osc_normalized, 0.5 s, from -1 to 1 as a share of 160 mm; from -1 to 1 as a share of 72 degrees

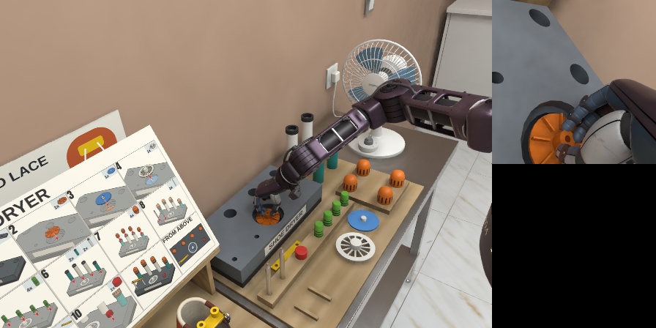R 563 -234 84, 0 0 -100, 100 0 0, 10, tips 13 29 104, 20 53 105, 5 50 104, -9 36 47, -18 35 43. Base. Camera 322 514 794, 30 -77 -57, -95 -31 -8

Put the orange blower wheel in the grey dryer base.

[-0.004, 0.004, -0.042, 0.012, -0.007, 0.000, 1.00, 0.000, 0.000, 0.000, 0.000, 0.000, 0.000, 0.000, 0.000, 0.000, 0.000, 0.000, 0.000, 0.000, 0.000, 0.000, 0.000, 0.000, 0.000]
